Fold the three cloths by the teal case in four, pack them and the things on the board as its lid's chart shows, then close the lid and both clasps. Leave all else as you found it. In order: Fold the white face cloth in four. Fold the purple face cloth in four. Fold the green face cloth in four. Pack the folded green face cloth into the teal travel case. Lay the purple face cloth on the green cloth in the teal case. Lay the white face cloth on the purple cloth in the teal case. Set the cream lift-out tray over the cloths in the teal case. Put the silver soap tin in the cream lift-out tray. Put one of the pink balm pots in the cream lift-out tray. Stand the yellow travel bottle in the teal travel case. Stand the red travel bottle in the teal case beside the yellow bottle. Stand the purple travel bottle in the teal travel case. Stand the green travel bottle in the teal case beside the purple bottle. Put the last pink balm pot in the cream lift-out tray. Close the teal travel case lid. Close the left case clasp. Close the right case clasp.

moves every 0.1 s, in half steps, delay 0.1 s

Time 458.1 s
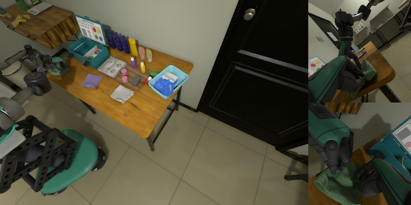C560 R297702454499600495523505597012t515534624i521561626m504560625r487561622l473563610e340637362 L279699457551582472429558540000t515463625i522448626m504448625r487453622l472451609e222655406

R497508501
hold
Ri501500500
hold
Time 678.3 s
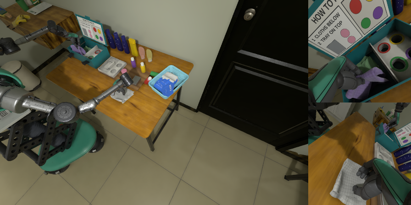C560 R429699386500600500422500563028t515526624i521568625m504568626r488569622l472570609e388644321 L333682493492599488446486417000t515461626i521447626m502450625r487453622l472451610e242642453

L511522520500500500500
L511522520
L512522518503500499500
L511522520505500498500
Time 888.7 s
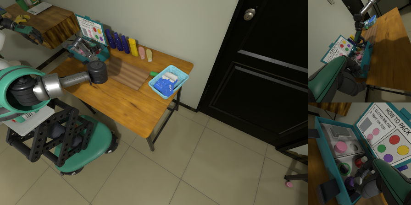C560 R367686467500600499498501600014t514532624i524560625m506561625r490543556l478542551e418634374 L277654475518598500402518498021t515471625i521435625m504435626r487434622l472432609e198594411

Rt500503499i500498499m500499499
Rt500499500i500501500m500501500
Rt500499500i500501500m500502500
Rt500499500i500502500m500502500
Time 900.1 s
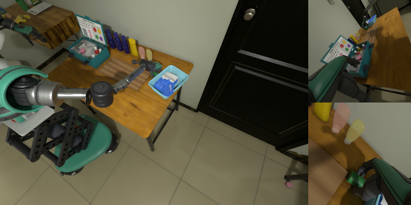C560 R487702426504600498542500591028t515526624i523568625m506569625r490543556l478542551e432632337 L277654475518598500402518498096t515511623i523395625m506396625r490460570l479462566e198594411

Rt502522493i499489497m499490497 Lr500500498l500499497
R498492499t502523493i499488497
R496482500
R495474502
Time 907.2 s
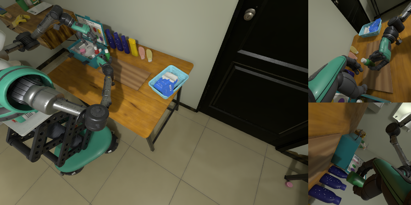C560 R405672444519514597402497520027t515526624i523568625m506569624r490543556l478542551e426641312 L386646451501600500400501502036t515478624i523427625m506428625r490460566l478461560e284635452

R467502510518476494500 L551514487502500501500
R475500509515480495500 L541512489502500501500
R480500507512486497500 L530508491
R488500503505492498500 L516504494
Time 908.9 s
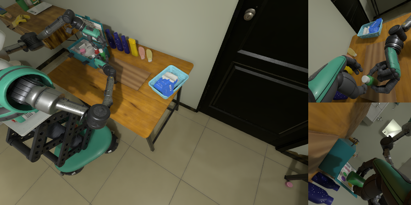C560 R397672447502500600400500502027t515526624i523568625m506569624r490543556l478542551e424649317 L398652449500600497400500502036t515478624i523427625m506428625r490460566l478461560e295634448

Rt501523493 L502510501
L502512501
L500512500498500499500
L498512499
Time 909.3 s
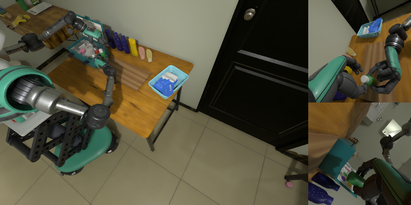C560 R397672447502500600400500502027t514526624i523568625m506569624r490543556l478542551e424649317 L398654449500600495400500502036t515478624i523427625m506428625r490460566l478461560e295635448

L498510499
Rt502522493i499489497m499490497 L501510498
L501512498
L499512497
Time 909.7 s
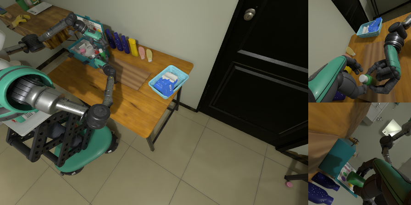C560 R397672447502500600400500502027t514526624i523568625m506569625r490543556l478542551e424649317 L398657449500600494400500502036t515478624i523427625m506428625r490460566l478461560e295637447

L498510499
hold
hold
hold
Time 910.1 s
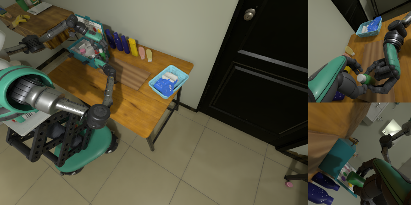C560 R397672447502500600400500502027t514526624i524568625m506569625r490543556l478542551e424649317 L398659449500600494400500502036t515478624i523427625m506428625r490460566l478461560e294638447

hold
Rt502521494m500491497
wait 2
Lt500496500i500503500m500504500
Lt500491500i500508500m500509500
Lt500489500i500511500m500512500
Lt500498500i500503500m500501500
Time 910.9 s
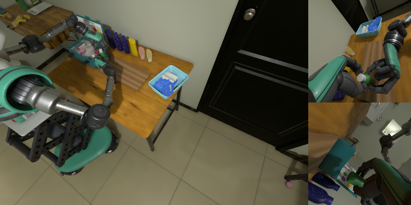C560 R397672447502500600400500502027t514526624i524568625m506569625r490543556l478542551e424649317 L398659449500600494400500502025t515473624i523433625m506434625r490460566l478461560e294638447

Lt501491497i500502499m500503498r500500499l501500499
Ri499490498 Lt502480493i499506498m500507496r500500497l501500497
Lt504469486i498513495m499514493
L501498498t503472488i498514495r500500497l501500497
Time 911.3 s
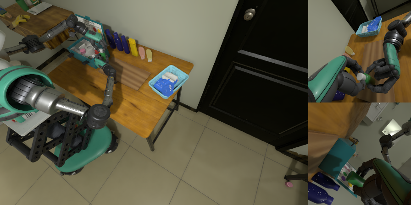C560 R397672447502500600400500502027t515526624i524568625m506568625r490543556l478542551e424649317 L398659449500600494400500502015t516467623i523436625m506439624r490460564l479461558e294638447

Rt500520494m500493498 Lt503471488i498516495m499513495r500500497l501500498
Rt500519494i499491497 Lt503472488l501500498
Lm500511496r500500497l500500498
Lt503473488l500500498
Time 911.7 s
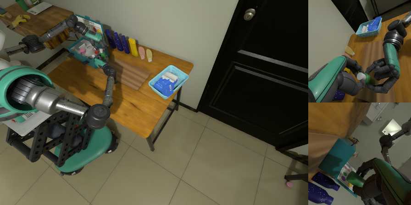C560 R397672447502500600400500502028t515526624i524568625m506568625r490543556l478542551e424649317 L398659449500600494400500502013t516466623i524436625m505441623r490460561l479461555e294638447

Rt500521494i499490498 Lt502474489i498514495m500509496r500499497l500500498
Rt500523493i499489497m500492497 Lt502476490m500508496l500499498
Lt502477490i498513495
Rt499522493 Lt502478491r499499498l500499499
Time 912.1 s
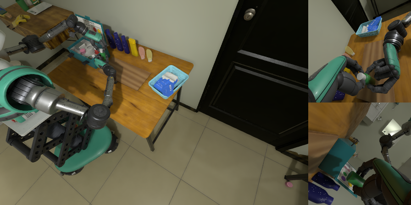C560 R397672447502500600400500502027t515526624i524568625m506568625r490543556l478542551e424649317 L398659449500600494400500502013t516466623i524437625m505441624r490459558l479460552e294638447

Li498512496m500507497l500499499
Lt501485495i498508498m500505498r500499499
Lt500496499i500502500m500501500r501500501l500500501
Lt500501500i500499500m500499500l500501501
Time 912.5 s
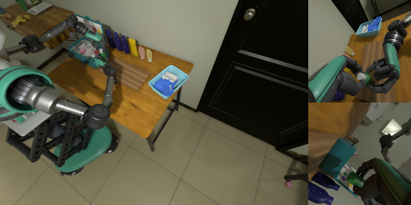C560 R397672447502500600400500502027t515526624i524568625m506568625r490543556l478542551e424649317 L398659449500600494400500501014t516467623i524436625m505440624r490458556l478459551e294638447

L500498500t500501500i500499500m500498500r500501501
Lt500501500i500498500m500498500
Lt500500499i500498500m500498500
Li500500499
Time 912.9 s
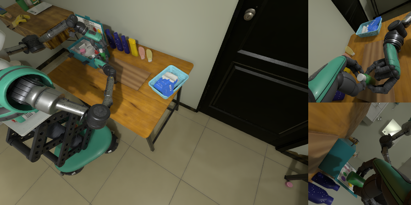C560 R397672447502500600400500502027t514526624i524568625m506568625r490543556l478542551e424649317 L398659449500600494400500502019t515471624i524435625m505438624r490459558l478460552e294638447

Lt500498499i500501500
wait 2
Lt501497499
Lt501496499
L502500496
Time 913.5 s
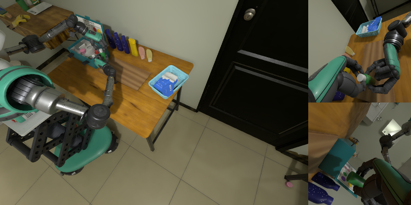C560 R397672447502500600400500502027t514526624i524568625m506569625r490543556l478542551e424649317 L398659449500600494400500502020t515471623i524435625m505437624r490459558l478460552e294638447

L502500494
L502500494502500501500
Lt500496499
hold
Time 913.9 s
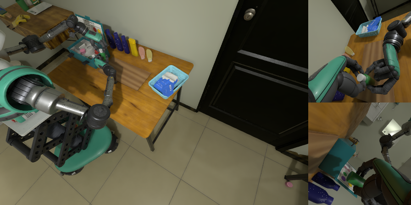C560 R397672447502500600400500502027t514526624i524568625m506568624r490543556l478542551e424649317 L398659448500600495400500502019t515471623i524435625m505437624r490459558l478460552e295638447

hold
Lt500502501i500503500m501501501r500500508l501501507
Lt500503501i500504500m501502501
Rt502522493m499491497 Lt500503501i500504500m501502501
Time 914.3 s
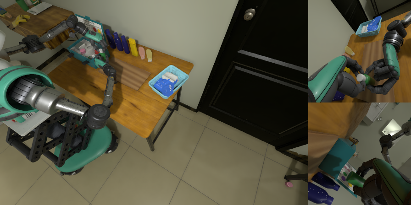C560 R397672447502500600400500502027t514526624i524568625m506568624r490543556l478542551e424649317 L398659448500600495400500502020t515471623i524436625m506438624r490460559l478460554e295638447

Lt501494499i499501499m500500499
Lt502482495i499505498m499504497r500500498l500500498
Lt504471490i498510496m499510495r500500497
Lt504468487i498514495m499513494l501500497
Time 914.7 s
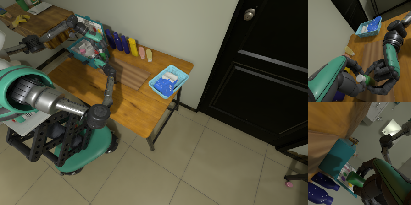C560 R397672447502500600400500502027t515526624i524568625m506568624r490543556l478542551e424649317 L399659448500600495400500502017t515471624i523439624m506439624r490459565l479461559e295638447

Li498516494m500514494r500500497l501499497
Lm500514494
Lt504471488r500500497l500500498
Lt503473489i496513495m499512495r499500497l500500498
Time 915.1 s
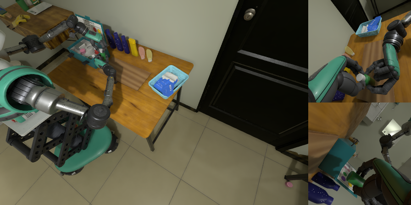C560 R397672447502500600400500502027t515526624i524568625m506568624r490543556l478542551e424649317 L398659448500600495400500501013t515469623i525440624m506440624r491459561l479460555e295638447

Rt500523492 Lt502475491i497512496m499511496l500500498
Lt502478492i497511496m499509496r500499497l500499498
Rt500516496i500493499m500494499 Lt502481494i498510497m500508497r500499498l500499498
Rt500503500i500498500m500499500 Lt502483495i498509497
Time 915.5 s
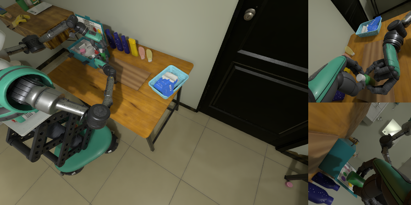C560 R397672447502500600400500502027t515526624i524568625m506568625r490543556l478542551e424649317 L399659448500600495400500502014t515469624i524440625m506440624r490459557l479460552e295638447

Rt500499500i500501500m500501500 Li498508497m500507497r500499499l500499499
Rt500498500i500501500m500501500 Lt502484495
Rt500498500i500502500m500502500 Li499507497m500506497r500499499
Rt500498500i500503500m500503500 Li499508497r499499499
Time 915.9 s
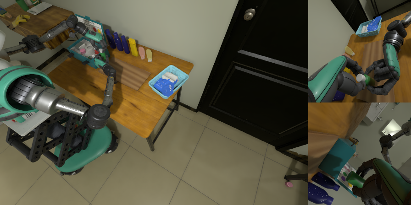C560 R397672447502500600400500502031t515523624i524570625m506570625r490543556l478542551e424649317 L399659448500600495400500502015t515469624i523440625m506440624r490458556l478459551e295638447

Rt500493500i500507500m500507500r500499502l500499501 Lt502482494i499509497m500508497
Rt500492500i500507500m500507500r500497503l500500503 Lt502480493i498511496m499509496
Rt500494500r500498506l500499503 Lt502479493r500499500
Rt500498500r500499504l501498506
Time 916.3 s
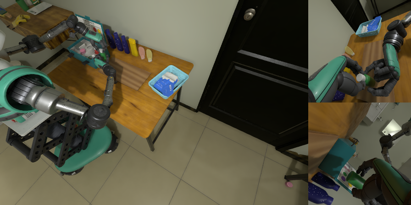C560 R397672447502500600400500502044t515517624i524576625m506576625r490541558l478541552e424649317 L399659448500600495400500502015t515469624i524439625m506439624r490457556l478458551e295638447

hold
Rr500500502l500500503
Rr500500502l500500502
Rr500500502
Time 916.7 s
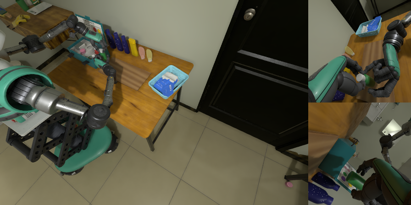C560 R397672447502500600400500502048t515515624i524578625m506578625r490540563l478540558e424649317 L399659448500600495400500502014t515469624i524439625m505440624r490457556l478458551e295638447

Rr500500502
Rr500500502
Rr500500502
R499498497 Lt502481493
R498498488
R499500478
R500500465
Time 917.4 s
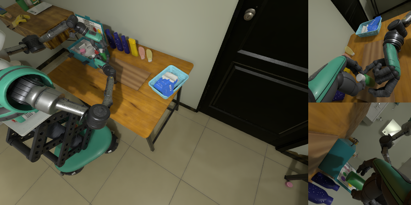C560 R397671446502500600400500502048t515515624i524578625m506578625r490540566l478539559e424649317 L399659448500600495400500502014t515469624i524439625m505440624r490457556l478458551e295638447

R499498456 Lt501479493m500510496
R499498452 Li498512496
R500500454
R500500463 Lt502480493i498511496
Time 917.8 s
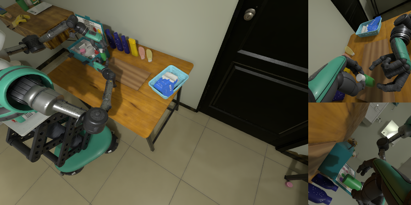C560 R397671437502501600400500502048t515515624i524578625m506578625r490540566l478539559e424645309 L399659448500600495400500502014t514469624i524440625m505440624r490457556l478458551e295638447

R499500476 Lm500509496
R498500488 Lt502481493i498510496
Lt502481494
hold
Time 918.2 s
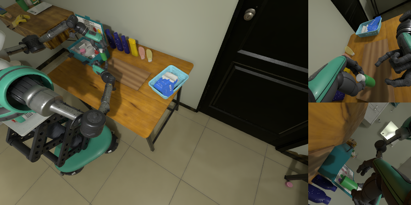C560 R397672432502501600400500502048t515515624i524578625m506578625r490540566l478539559e424641305 L399659448500600495400500502014t514469624i523440625m506440624r490457556l478458551e295638447

hold
L486496507500498500500
L471494516500494500500
L455492529500492500500
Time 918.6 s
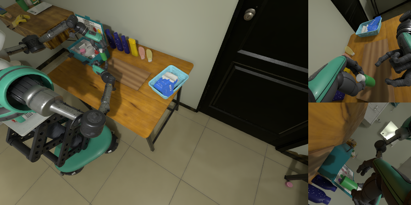C560 R397672432502500600400500502048t515515624i524578625m506578625r490540566l478539559e424641305 L398659448500600495400500501015t514469624i523440625m506440624r490457556l478458551e294638447

L444492535501490498500
L439494537502490501500
L436496538502490501500
L436498538502490501500
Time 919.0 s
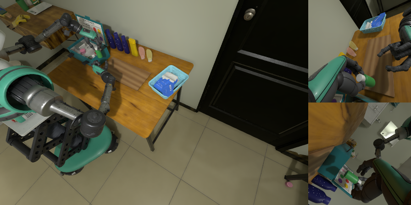C560 R397672432502500600400500502048t515515624i524578625m506578625r490540566l478539559e424641305 L387658455500600496400500494015t514469624i523440625m506440624r490457556l478458551e284640451

L433500541502490501500e436502512
L429502544502490501500e435500509
L427504545502490501500e432502506
L429506544502490501500
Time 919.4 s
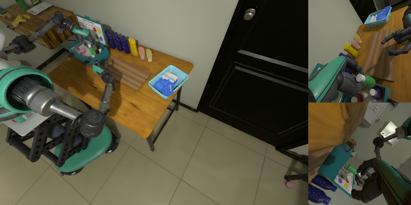C560 R397672432502500600400500502048t515515624i524578625m506578625r490540566l478539559e424641305 L373658464501600498401500487015t514469624i523440625m506440624r490457556l478458551e271641453

L434508542502490501500
L447512532502490501500
L460518522502490501500
L477534514
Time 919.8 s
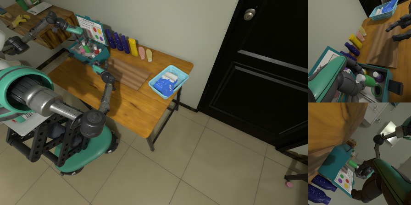C560 R397672432502500600400500502048t515515624i524578625m506578625r490540566l478539559e424641305 L360660473501600499402501480015t514469624i523440625m506440624r490457556l478458551e259642453

L486552507501498503500
L494558504
L497548501
L498528499
